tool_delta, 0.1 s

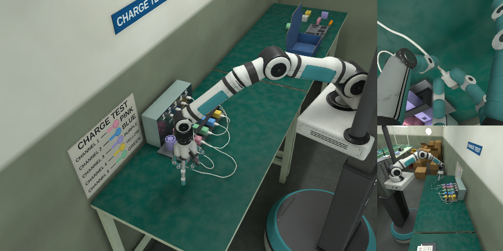R -84 1114 1023, 0 100 -2, -89 1 46, 25, tips 0 -17 144, 93 -30 143, 14 17 145, -15 17 145, -94 -30 143. Base. Camera 1218, -5 65 76, 100 7 0

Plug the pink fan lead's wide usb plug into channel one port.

R466527497502501541497t500499500i500500500m497500499r503499499l500500500
